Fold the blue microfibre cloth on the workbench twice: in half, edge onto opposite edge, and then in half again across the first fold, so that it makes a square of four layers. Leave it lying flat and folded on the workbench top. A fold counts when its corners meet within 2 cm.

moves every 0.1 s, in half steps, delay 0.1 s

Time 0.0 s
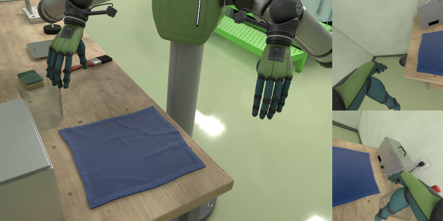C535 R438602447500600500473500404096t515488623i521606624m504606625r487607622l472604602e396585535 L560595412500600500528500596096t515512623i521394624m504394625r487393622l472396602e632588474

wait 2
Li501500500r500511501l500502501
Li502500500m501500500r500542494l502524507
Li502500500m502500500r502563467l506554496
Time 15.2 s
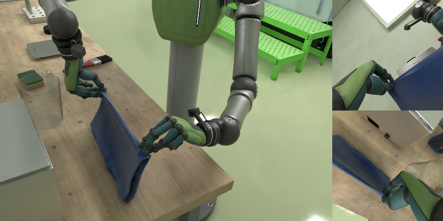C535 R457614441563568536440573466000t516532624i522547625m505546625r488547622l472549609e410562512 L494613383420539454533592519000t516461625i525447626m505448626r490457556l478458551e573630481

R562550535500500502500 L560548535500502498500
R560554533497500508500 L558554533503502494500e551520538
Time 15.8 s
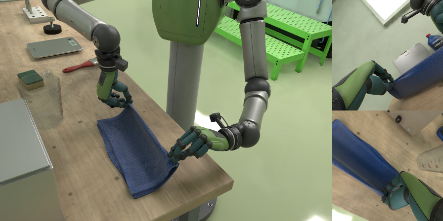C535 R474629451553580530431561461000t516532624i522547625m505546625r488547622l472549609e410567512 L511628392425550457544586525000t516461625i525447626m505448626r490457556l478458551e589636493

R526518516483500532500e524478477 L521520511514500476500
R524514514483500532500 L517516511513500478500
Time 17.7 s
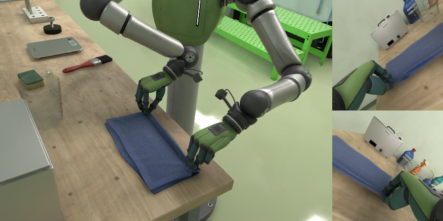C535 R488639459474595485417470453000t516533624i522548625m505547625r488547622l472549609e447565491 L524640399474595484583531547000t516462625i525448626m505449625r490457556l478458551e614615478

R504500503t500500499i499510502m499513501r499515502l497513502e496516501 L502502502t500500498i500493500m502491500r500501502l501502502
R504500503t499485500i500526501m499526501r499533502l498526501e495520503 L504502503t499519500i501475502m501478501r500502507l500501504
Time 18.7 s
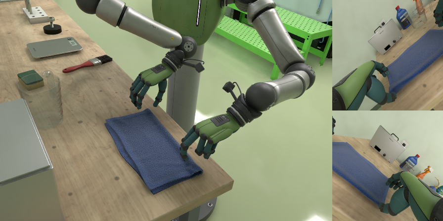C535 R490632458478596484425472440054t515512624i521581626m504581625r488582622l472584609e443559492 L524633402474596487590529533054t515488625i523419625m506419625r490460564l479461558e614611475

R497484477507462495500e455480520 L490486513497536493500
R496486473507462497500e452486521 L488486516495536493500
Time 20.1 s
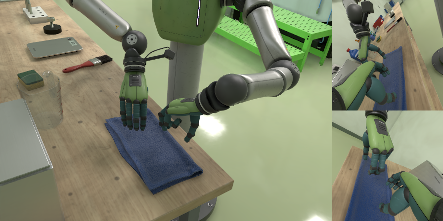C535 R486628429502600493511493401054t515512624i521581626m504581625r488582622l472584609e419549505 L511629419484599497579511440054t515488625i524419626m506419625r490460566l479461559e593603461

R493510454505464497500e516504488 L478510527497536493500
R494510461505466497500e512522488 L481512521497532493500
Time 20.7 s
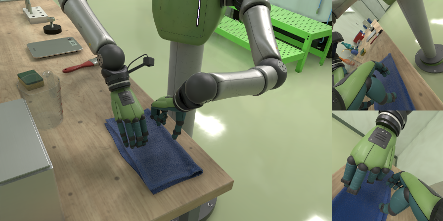C535 R485632417508600501546497411054t515512624i521581626m504581625r488582622l472584609e423555502 L505632427490599497553503415054t515488625i524419626m506419625r490460566l479461559e582600458

hold
L502500500500500500500
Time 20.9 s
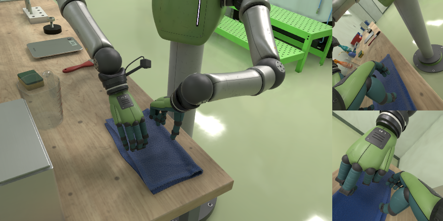C535 R485633415508600502550498413054t515512624i521581626m504581625r488582622l472584609e423558501 L505633427490599498550503413054t515488625i524419626m506419625r490460566l479461559e581600458

hold
R498502500 L500504500
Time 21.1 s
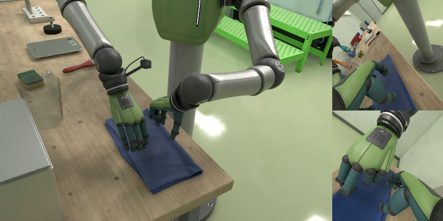C535 R485633415508600502550498413054t515512624i521581626m504581625r488582622l472584609e423558501 L505633427490599497550503413054t515488625i524419626m506419625r490460566l479461559e581600458

R498516500 L500518502
R500532498500498500500 L501534504
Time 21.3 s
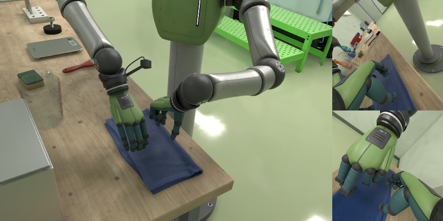C535 R485633415508600502550498413054t515512624i521581626m504581625r488582622l472584609e423558501 L505633427490599497550503413054t515488625i524419626m506419625r490460566l479461559e581600458

R503538496 L501542504
R502536498 L502540502
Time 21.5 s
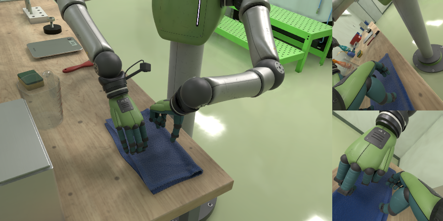C535 R484636415508600502550498414054t515512624i521581626m504581625r488582622l472584609e424561501 L505636428490599498550503413054t515488625i524419626m506419625r490460566l479461559e581602459

R500530500 L502532502
R500522500 L500522500
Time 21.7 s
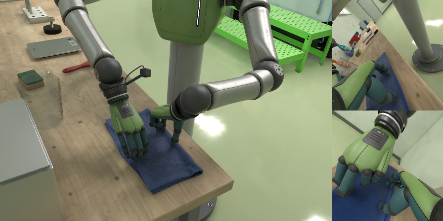C535 R485640415508600502551498414054t515512624i521581626m504581625r488582622l472584609e424564501 L505641428490599498550503413054t515488625i524419626m506419625r490460566l479461559e581604460

R500514500 L500516500
Lt500499500
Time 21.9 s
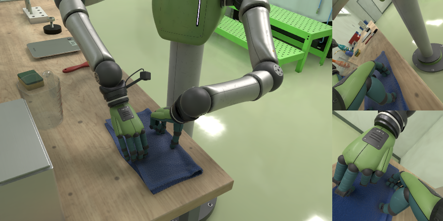C535 R485642415508600501550497414054t515512624i521581625m504581625r488582622l472584609e425565500 L505642428490599497550503413054t515488624i524419625m506419625r490460566l479461559e581604460

hold
Rm500501501
Rt500504501i500497500m500498501r500497500l500498500 Lt500497500i500503500m500503500
Rt500506501i500495500m500496501r500495500l500496500 Lt500495500i500505500m500505500
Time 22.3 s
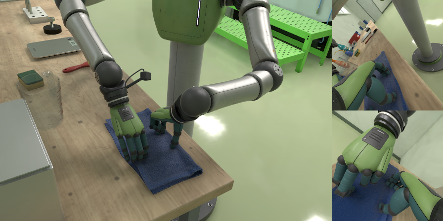C535 R485642415508600502550497414054t515512624i521581625m504581625r488582622l472584609e425565500 L505642428490599497550502413054t515488624i524419625m506419625r490460566l479461559e581604460

Rt500505500m500495500r500495500l500496500
Ri500495500m500495500r500495500l500496500 Li500505500m500505500
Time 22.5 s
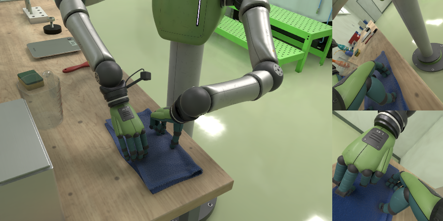C535 R485642415508600501550497414052t515512625i521579626m504579625r488580622l473582609e425565500 L505642428490599497550502413053t515488624i524420625m506421625r490460566l479461559e581604460

Ri500495500m500495500r500495500l500496500 Lt500495500i500505500m500505500
R498512502t500505500i500494500m500495500r500494500l500496500 Li500505500m500505500
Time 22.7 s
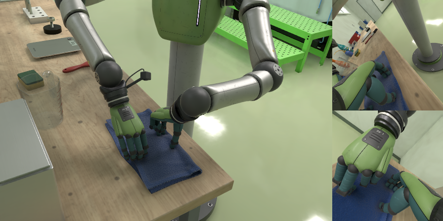C535 R485642415508600502551497414047t515513624i521576626m504576625r488576622l472579609e425565500 L505642428490599497550502413050t515488624i524422625m506424625r490460566l479461559e581604460

Rt500505500i500494500m500495500r500494500l500496500 Lt500499500i500505500m500505500
Rt500505500i500494500m500495500r500494500l500496500 Li500505500m500505500
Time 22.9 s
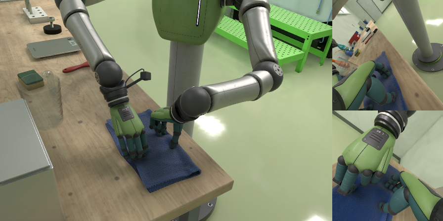C535 R485642415508600502551497414044t515514624i521573626m504573625r488572622l472576609e425565500 L505642428490599497550502413047t515487624i524424625m506426625r490460566l479461559e581604460

Rt500506500i500494500m500496501r500494500l500496500 Li500505500m500505500
Rt500506500i500493500m500496501r500494500l500495500 Li500505500m500506500
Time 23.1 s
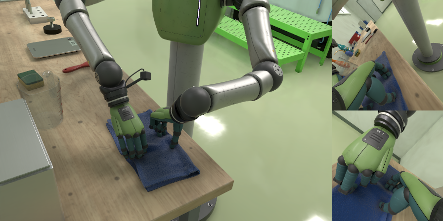C535 R485642415508600502551497414040t515515625i521570626m504570625r488569622l472573609e425565500 L505642428490599497550503413045t515488624i523426626m506429626r490460566l479461559e581604460

Rt500506500i500493500m500495500r500494500l500495500 Lt500499500i500506500m500506500
Rt500507500i500493500m500495500r500494500l500495500 Li500506500m500506500
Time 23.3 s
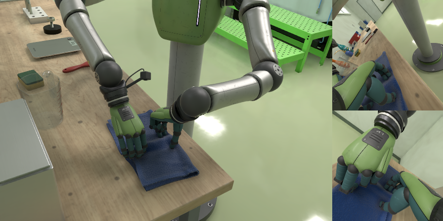C535 R485642415508600501551497414035t515517625i521566626m504567625r488565622l472570609e425565500 L505642428490599497550503413043t515488624i523428626m506431626r490460566l479461559e581604460

Rt500507500i500492499m500495500r500494499l500495500 Li500506499m500506499
Rt500507499i500492499m500496500r500494499l500495500 Li500506499m500506499
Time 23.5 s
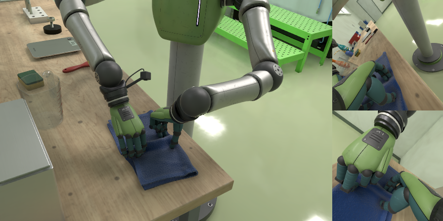C535 R485642415508600501551497414029t515519625i521563626m504564625r488562622l472567609e425565500 L505642428490599497550503413040t515488624i523431626m506435626r490460566l479461559e581604460

Rt500508499i500492499m500496500r500494500l500494500 Li500505500m500506499
Rt500507500i500493500m500496501r500495500l500494500 Lm500505500
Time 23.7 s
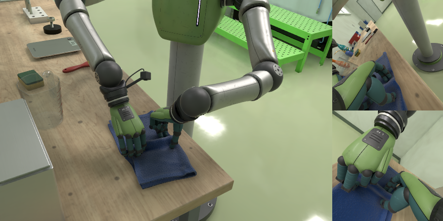C535 R485642415508600502551497414023t515522624i521559626m504561625r488558621l472564609e425565500 L505642428490599497550503413036t514488624i523435625m506438625r490460566l479461559e581604460

Rt500506500i500493500m499496501r500495500l500494500 Li500503500m500505500
Rt500506500i500492499m499496501r500494500l500494500 Li500505500m500505500
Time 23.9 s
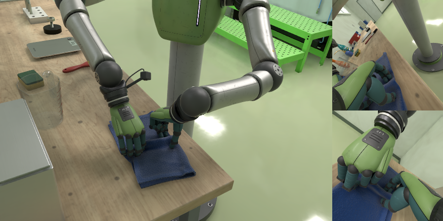C535 R485642415508600501551497414017t515525625i521556627m505558625r488555622l472560609e425565500 L505642428490599497550503413034t514488624i523436625m506440625r490460566l479461559e581604460

Rt500508500i500491498m500495500r500495500l500494500 Lm500506500
Rt500506500m500495500r500494500l500494500 Li500504500m500506500
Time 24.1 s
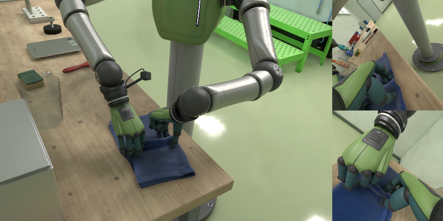C535 R485641415508600501551497414014t515526625i521553627m504555625r487552622l472556610e425565500 L505642428490599497550503413031t514488624i523439625m506443626r490460566l479461559e581604460

Rt500504499i500496499m500495500l500494500 Li500505500m500506499
Rm500495500 Lm500506499
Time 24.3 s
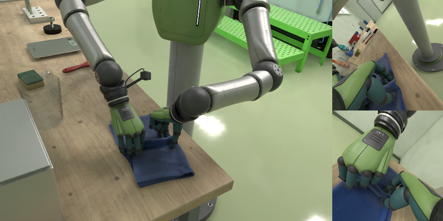C535 R485641415508600501551497414011t515526626i522552626m504553626r487549622l472552610e425565500 L505642428490599497550503413029t514488624i523441625m507446626r490460566l479461559e581604460

Rm500497500 Li500504500m500506499
Rt500515497i499493498m500498499 Li500504500m500505500
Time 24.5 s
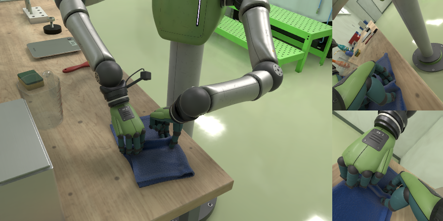C535 R485641415508600501551497414011t515526625i522552626m504551626r487547622l472550610e425565500 L505642428490599497550503413026t514487624i523444625m507448625r490460566l479461559e581604460

Rt501524494i498489496m500496498 Li500504500
Rt502530491i498485494m501494497 Li501504500
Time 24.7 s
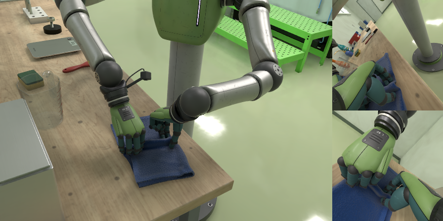C535 R485641415508600501551497414009t516527625i522551626m504551626r487547622l472549610e425565500 L505642428490599497550503413023t514487624i523447625m507452626r490460566l479461559e581604460

Li501504500
Rt502527491i498485494m501493497 Li500504499
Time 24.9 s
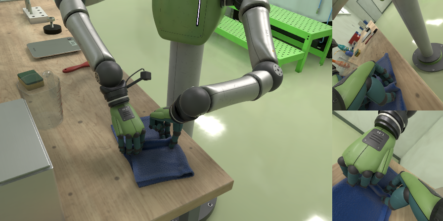C535 R485641415508600501551497414005t516530625i522551626m504551625r487547622l472549610e425565500 L505642428490599497550503413021t514487624i524450625m507453626r490460566l479461559e581604460

Rt501528490i497485493 Lt501488500i499501500m499503499
Ri498484493 Lt502479497i498503498m499507496r500500498l500500498
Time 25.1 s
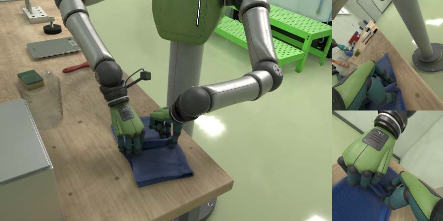C535 R485641415508600501551497414005t516531625i519551626m505551625r487547622l472549610e425565500 L505642428490599497550502413019t514487624i523453625m507453625r490460566l479461559e581604460

Rm500493497 Lt503471494i497507496m498510494r500500497
Lt504473494i498509496r500500497l501500497
